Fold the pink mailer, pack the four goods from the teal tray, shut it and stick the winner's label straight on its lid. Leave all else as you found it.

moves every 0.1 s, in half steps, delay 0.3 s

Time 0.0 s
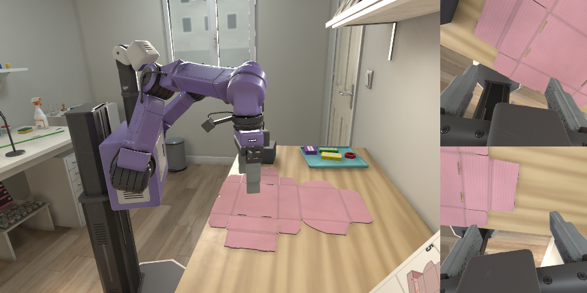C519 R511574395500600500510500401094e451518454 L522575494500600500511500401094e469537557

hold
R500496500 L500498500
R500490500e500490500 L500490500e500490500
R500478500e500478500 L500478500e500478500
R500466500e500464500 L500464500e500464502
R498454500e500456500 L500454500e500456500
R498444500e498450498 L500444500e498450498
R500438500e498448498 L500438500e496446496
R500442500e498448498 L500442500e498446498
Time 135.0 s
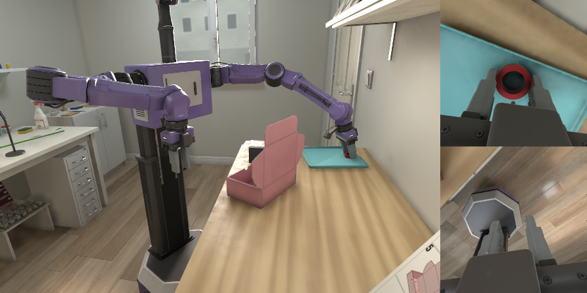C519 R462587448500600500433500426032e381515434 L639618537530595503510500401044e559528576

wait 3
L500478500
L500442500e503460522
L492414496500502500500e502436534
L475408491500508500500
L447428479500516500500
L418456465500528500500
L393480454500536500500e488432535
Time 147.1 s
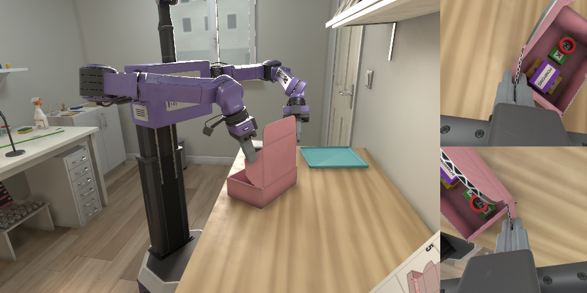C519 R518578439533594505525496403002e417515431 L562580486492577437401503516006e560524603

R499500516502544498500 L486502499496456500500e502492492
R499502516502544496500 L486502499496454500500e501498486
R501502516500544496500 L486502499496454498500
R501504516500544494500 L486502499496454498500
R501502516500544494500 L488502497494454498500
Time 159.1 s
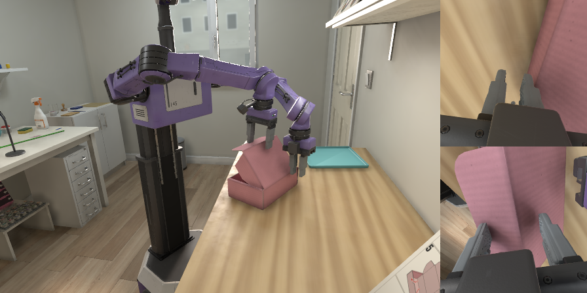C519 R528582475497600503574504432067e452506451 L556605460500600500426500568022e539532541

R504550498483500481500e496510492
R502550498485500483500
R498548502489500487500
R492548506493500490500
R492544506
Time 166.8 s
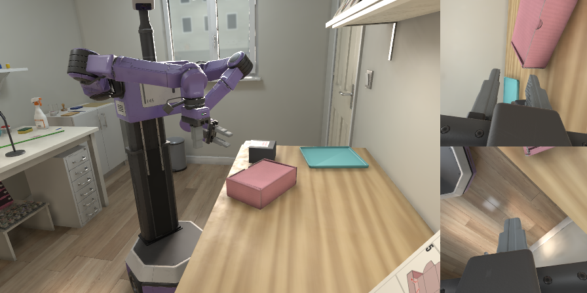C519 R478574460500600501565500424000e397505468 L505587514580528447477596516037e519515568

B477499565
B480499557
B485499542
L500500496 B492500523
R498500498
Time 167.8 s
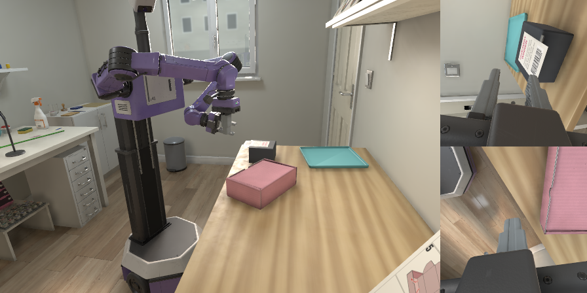C519 R500574495500600500583500445000e419505478 L510586554592528472474596508037e510515607

hold
hold
L510528497
L520554499
L526570498e499548488
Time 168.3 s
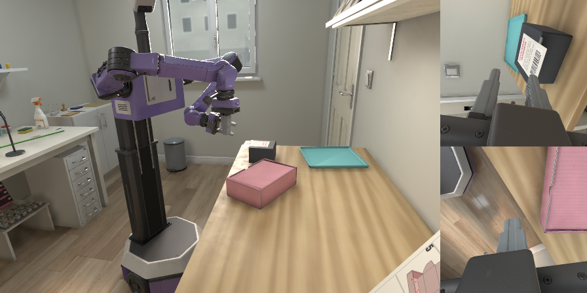C519 R500574495500600500583500445000e419505478 L510586554592528472474596508037e510515606

L530564496500500500500
L538548492
L545530489
L549514485
L547506485
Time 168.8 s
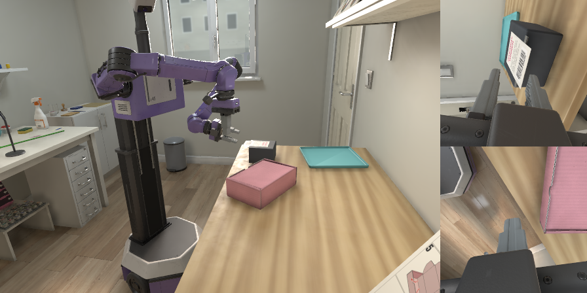C519 R500574495500600500583500445000e419505478 L515598553592527472474596508037e510522604

L533502490
hold
hold
L500498500
hold
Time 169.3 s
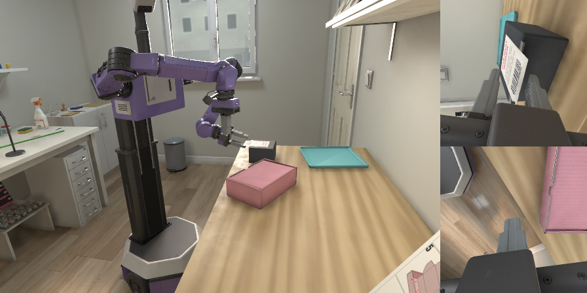C519 R500574495500600500583500445000e419505478 L525601551592527472474596508037e510521605

L500498500500500500463
L500500500
hold
hold
hold
hold
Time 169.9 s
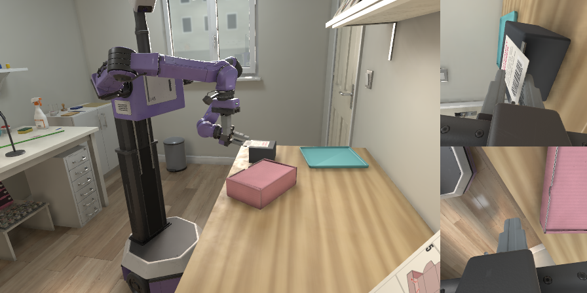C519 R500574495500600500583500445000e419505478 L525601551592528472474596508000e510520605

hold
hold
L500500500500500500500
hold
L498492500
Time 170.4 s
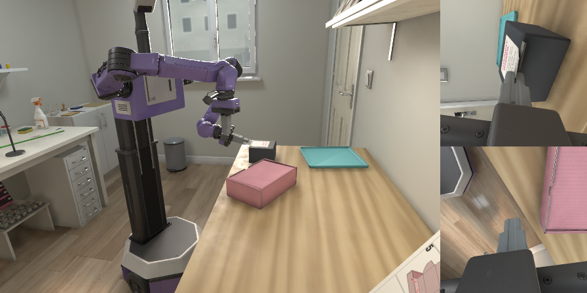C519 R500574495500600500583500445000e419505478 L525601551592528472474596508000e510520605

L494460502e503476514
L490422503e508450532
L488396505
L488392503
L492426502
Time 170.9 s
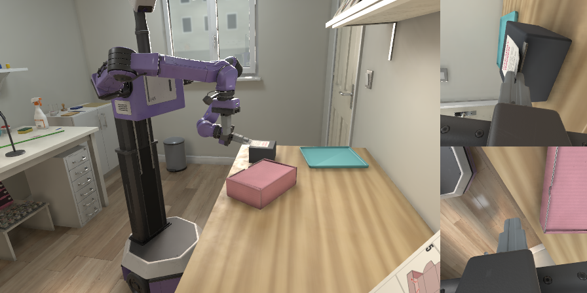C519 R500574495500600500583500445000e419505478 L524597551592528472473596508000e511516607

L496464500
hold
L502500500
hold
hold
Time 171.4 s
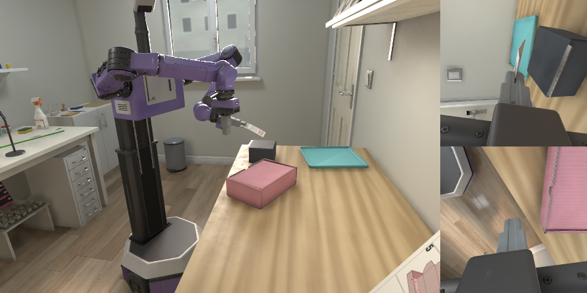C519 R500574495500600500583500445000e419505478 L522580551592528472473596508000e510506613

hold
B502500495
B508500481
R500500498 L500500498 B517499462
L502502494 B523499446
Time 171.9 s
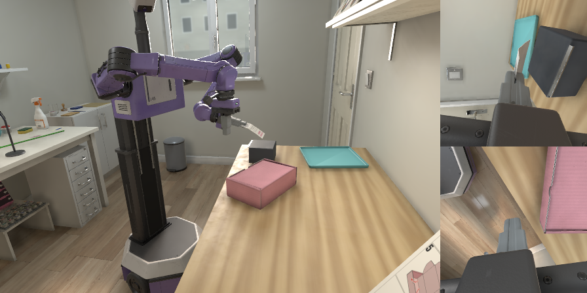C519 R500574495500600500583500445000e418505478 L523581551592528472474596508000e510506612

R499504490 B525499441
B523499445
B518499458
R498496506 B510500478
R500496508 B509500496
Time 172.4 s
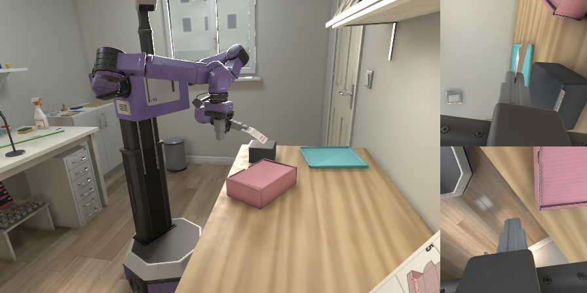C519 R491574474500600500574500433000e407505470 L522581526587528458475596512000e520506586

R502498508 L500498508 B519500505
B535500507
B549500508
B557500508
B558500509
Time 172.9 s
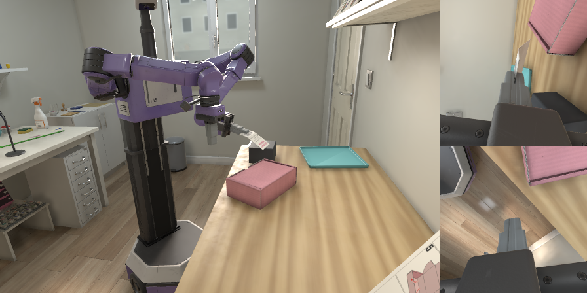C519 R490572466501600500571499429000e410505463 L524580517584527454476596513000e526506576

R500498502 B553500508
B542500507
B528500504
hold
hold
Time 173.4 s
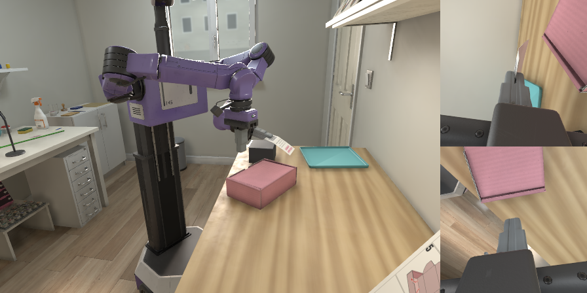C519 R516574446500600501573501431000e433505444 L549581498586528457475596513000e546506560

hold
hold
hold
hold
hold
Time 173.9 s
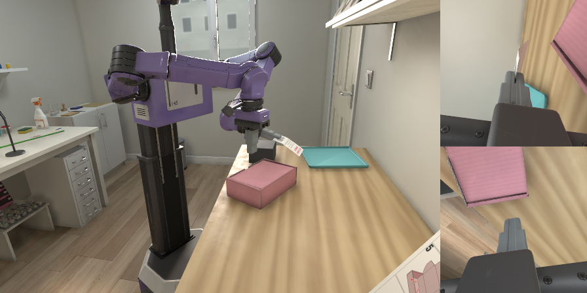C519 R517573445500600500573500432000e435505442 L550580497586527457476596512000e548506559

hold
hold
hold
hold
hold
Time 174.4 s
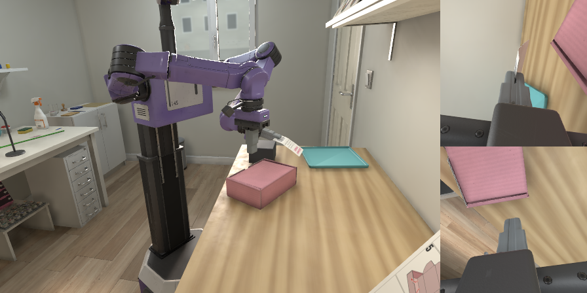C519 R518574445500600500573500432000e435505442 L550581497586528457475596512000e548506559

R523500523 L466506470500512500500
R547500547 L434512442500522500500e475516455
R568500566 L409518419500530500500e464520440
R572500566 L407520418500532500500e462526442
R572500566 L411528421500532500500e461528444
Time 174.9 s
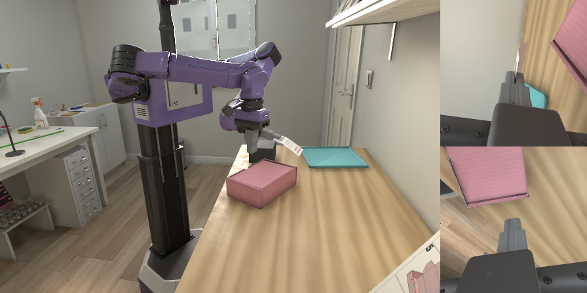C519 R520574447500600500573500432000e439505444 L547581494584528454476596513000e546507555

R566500562 L422532433500528500500e465528452
R543500543 L447524457500518500500
R521500521500498498500
R504500504
L498502498
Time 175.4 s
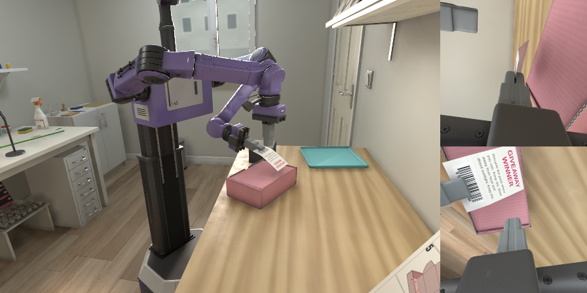C519 R536574462500600500573501432000e454507455 L528587476572527436480596518000e538513544

R500498500500500500500
L500500500
R500500500
R500508500 L500502502
R500544504 L498514500
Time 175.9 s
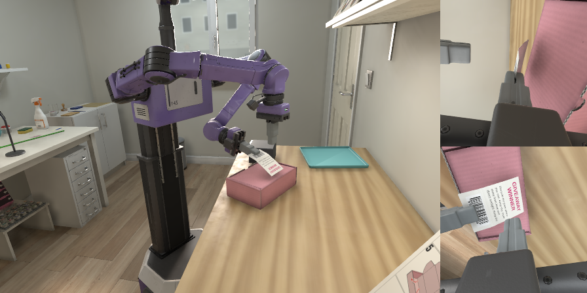C519 R537574462500600500573500432000e454507455 L527588475571527435480596519000e538513543

R500586506500502500500e510542495 L496526502500502500500
R501618510e516558497 L494532502
R500620508e516560499 L492532504
R500582508 L490530507
R500538504 L491530509
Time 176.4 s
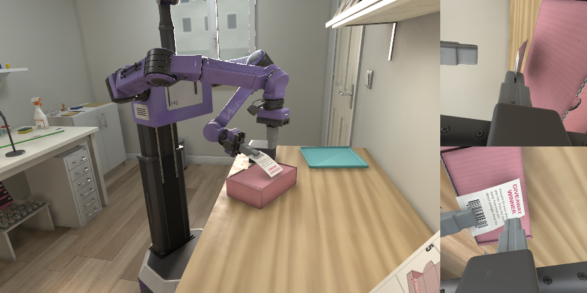C519 R537583463500600500573500432000e456513455 L526591476570527435480596519000e537516542

R500506502 L491528509
R500502500 L491528509
R500522500 L494520506
R500540500
R500544500
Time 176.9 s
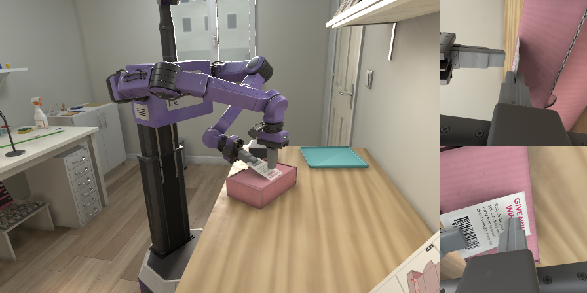C519 R537597464500600500573500431000e457518455 L524597477570527434480596519000e536521540

R500534500
R500518500
hold
hold
L500500500500500500512
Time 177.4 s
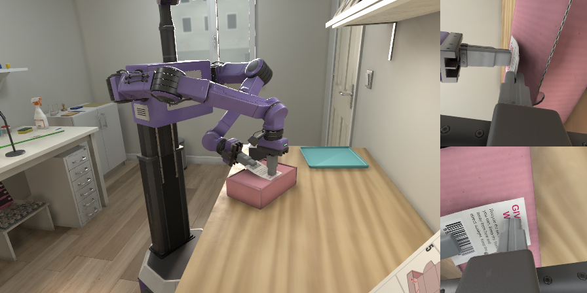C519 R537604464500600500573500431000e459521456 L524599478570528434480596519000e536522539

hold
hold
hold
L496498502
L485494515
